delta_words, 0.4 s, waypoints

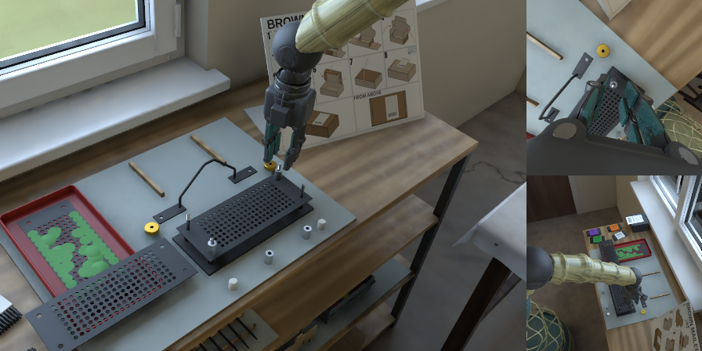R 101 687 848, 0 100 0, 90 0 -45, 30. Base. Camera 798, 6 66 75, 100 -9 0

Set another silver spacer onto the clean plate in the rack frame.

R right 28 up 5 near 65 tipaway 0 B500500500
